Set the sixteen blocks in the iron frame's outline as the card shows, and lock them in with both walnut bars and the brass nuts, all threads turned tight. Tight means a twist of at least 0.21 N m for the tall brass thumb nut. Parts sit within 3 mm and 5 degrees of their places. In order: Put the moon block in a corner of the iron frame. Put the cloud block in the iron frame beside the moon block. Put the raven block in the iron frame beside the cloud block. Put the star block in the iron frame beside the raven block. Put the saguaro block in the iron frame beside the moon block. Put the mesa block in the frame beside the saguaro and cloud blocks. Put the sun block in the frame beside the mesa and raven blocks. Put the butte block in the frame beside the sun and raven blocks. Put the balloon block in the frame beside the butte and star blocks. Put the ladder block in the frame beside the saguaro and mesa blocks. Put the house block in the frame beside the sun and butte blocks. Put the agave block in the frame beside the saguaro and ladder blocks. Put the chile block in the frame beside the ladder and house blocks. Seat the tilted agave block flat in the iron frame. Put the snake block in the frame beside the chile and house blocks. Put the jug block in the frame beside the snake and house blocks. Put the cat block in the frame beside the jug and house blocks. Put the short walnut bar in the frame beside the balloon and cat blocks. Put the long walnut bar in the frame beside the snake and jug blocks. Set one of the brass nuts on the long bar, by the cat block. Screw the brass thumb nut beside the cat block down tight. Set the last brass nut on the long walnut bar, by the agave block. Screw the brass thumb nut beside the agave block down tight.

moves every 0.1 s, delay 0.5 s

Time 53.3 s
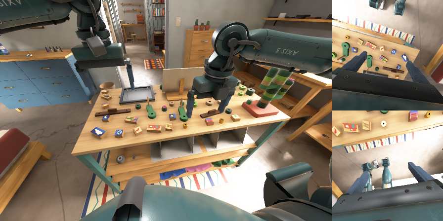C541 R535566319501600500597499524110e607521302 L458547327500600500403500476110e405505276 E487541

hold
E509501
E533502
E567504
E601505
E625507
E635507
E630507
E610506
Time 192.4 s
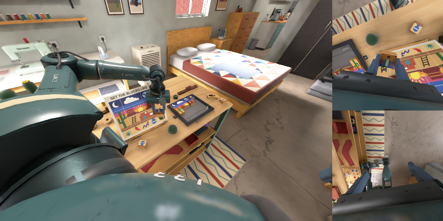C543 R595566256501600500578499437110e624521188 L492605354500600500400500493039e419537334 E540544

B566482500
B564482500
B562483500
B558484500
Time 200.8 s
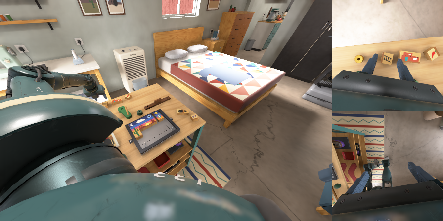C544 R595566256500600500578499437110e625521189 L383625408488591539596500529054e403542320 E539544

L500511500
L499505500
hold
L500500500
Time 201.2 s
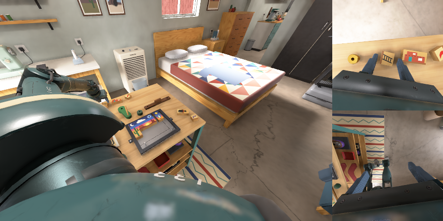C544 R595566256500600500578499437110e625521189 L384634408488591540595500530054e406545323 E539544

hold
hold
L500500500500500500475
hold
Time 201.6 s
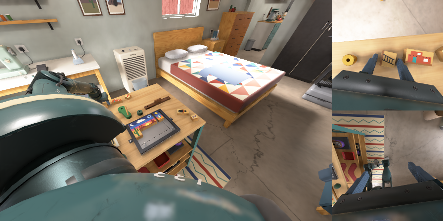C544 R595566256500600500578499437110e625521189 L383638408488591539596500529054e409548325 E539544

hold
hold
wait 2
L500499500
L500496500
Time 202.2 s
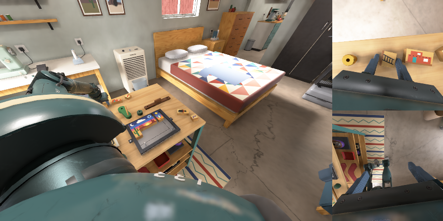C544 R595566256500600500578499437110e625521189 L383638408488591539596500529042e409548325 E539544

L500491500
L501483500
L500477500
L500474500
L500475500
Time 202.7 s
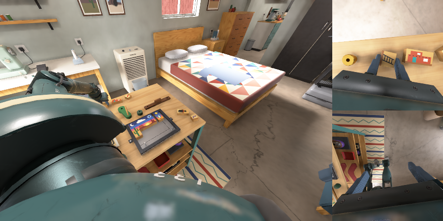C544 R595566256500600500578499437110e625521189 L384638408488591539596500529038e409548325 E539544

L500479500
L500483500
L501489500
L500493500
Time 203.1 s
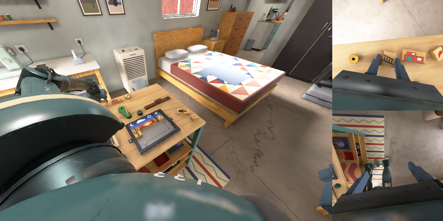C544 R595566256500600500578499437110e625521189 L383630408488591539596500529038e406544323 E539544

hold
hold
hold
B501499501
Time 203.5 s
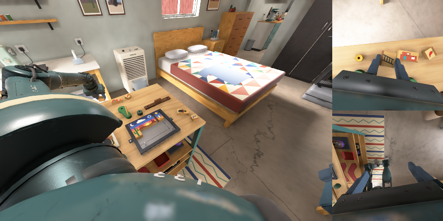C544 R595566256500600500578499437110e625521189 L384622408488591539596500529038e402541319 E539544

B505497503
B511494505
L501499501 B517491508
B523487512
B529484515
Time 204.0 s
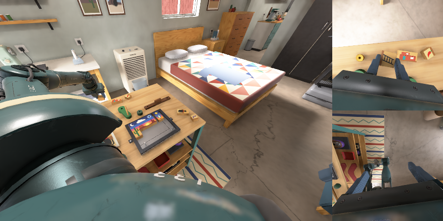C544 R595566256500600500578499437110e625521189 L384621408488591539596500530038e401540318 E539544

B535481517
B540478520
B544476522
B549474524
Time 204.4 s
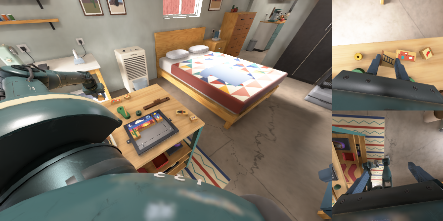C544 R595566256500600500578499437110e623521188 L384621408488591539596500529038e401540318 E539544

B553472526
B556470529
B559469530
B562467531
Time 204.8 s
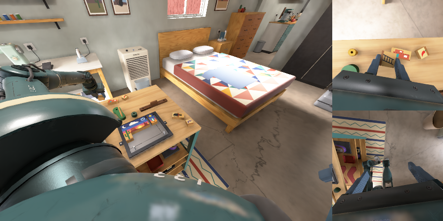C544 R595566256500600500578499437110e622521187 L384621408488591539596500529038e400540318 E539544

B563466531
B565466532
B566466533
B566466533
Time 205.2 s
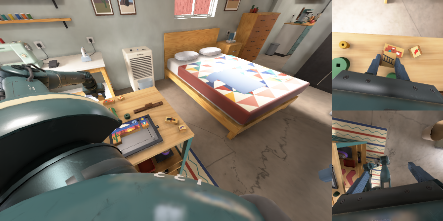C544 R595566256500600500578499437110e625521189 L384620408488591539596500529038e401540318 E539544

B566465533
B564466532
B562467531
L499501500 B561468530
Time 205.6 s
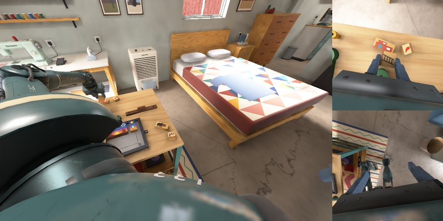C544 R595566256500600500578500437110e620521186 L383620408488591539596500529038e399540318 E539544

B559469529
B555470528
B551472526
B547475524
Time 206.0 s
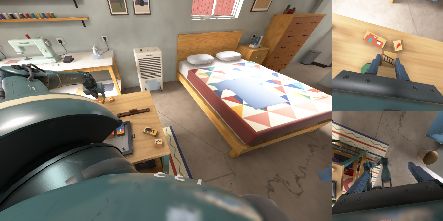C544 R595566256500600500578500437110e620521186 L383620408488591539596500529038e399540318 E539544

B543477521
B538479519
B533482516
B527485514
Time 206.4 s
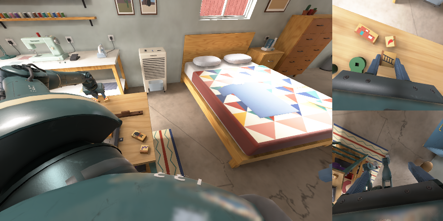C544 R595566256500600499578499437110e621521186 L383621408488591539596500529038e399540318 E539544

B521488511
B516491508
B510495505
hold
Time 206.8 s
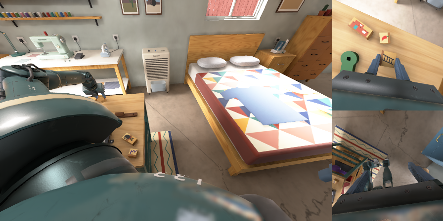C544 R595566256500600499578499437110e622521187 L383621408488591539596500529038e400540318 E539544

hold
hold
hold
hold
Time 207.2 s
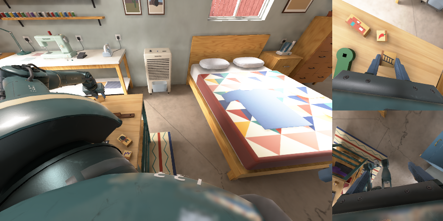C544 R595566256500600499578500437110e624521188 L383621408488591539596500529038e401540318 E539544

hold
hold
L498500494499497499500
L496500485499493499500
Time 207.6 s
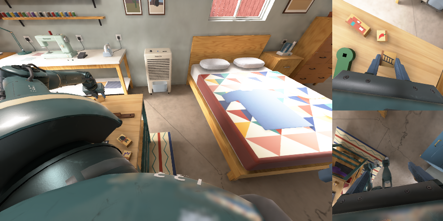C544 R595566256500600500578499437110e625521189 L384621408488591539596500529038e402541318 E539544

L493501471498487498500
L492501458497481497500
L492501446496476497500
L492501439496472497500
L491501435496469498500e484480464
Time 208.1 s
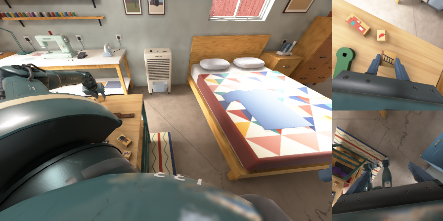C544 R595566256500600500578499437110e625521189 L383621407488591539595499531038e401540318 E539544

L491501434496468499500e487482465
L491501433497468500500
L490501433498468501500
L490501433499468502500
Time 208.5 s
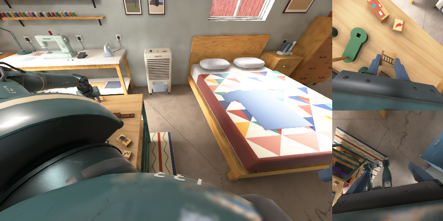C544 R595566256500600500578499437110e625521189 L381621394483593533586498550038e394534307 E539544

L491501433499469503500e497483472
L492502438500471504500e497488472
L493503446501474504500
L495505461500481504500
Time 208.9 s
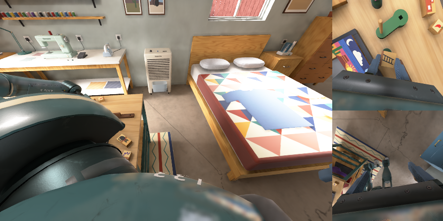C544 R595566256500600499578499437110e625521189 L377621367473594519557499582038e388526292 E539544

L497506474500488503500
L499506487500494501500
L499505496
hold
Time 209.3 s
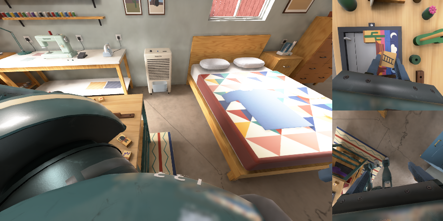C544 R595566256500600500578499437110e625521189 L373622335463593503510501599038e387519280 E539544

L500501501500500500500
hold
hold
hold
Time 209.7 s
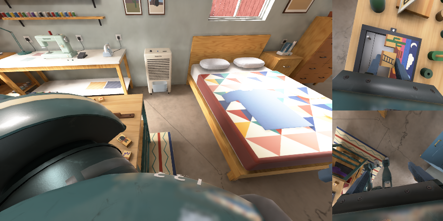C544 R595566256500600500578499437110e625521189 L372624323459591496490500599038e386517276 E539544

L493506494
L488512489
L490517492
L496519498
L499517500
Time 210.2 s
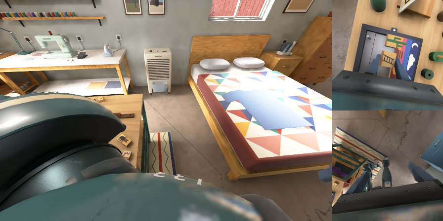C544 R595566256500600500578499437110e625521189 L372625323460591496490500599038e386518277 E539544

L499512500
L498508499
L496505499
L497503500
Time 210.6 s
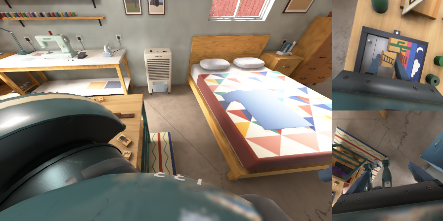C544 R595566256500600500578499437110e625521189 L368630320460591496490500599038e386519277 E539544

hold
hold
L500501500500500500510
L500500500501500500505
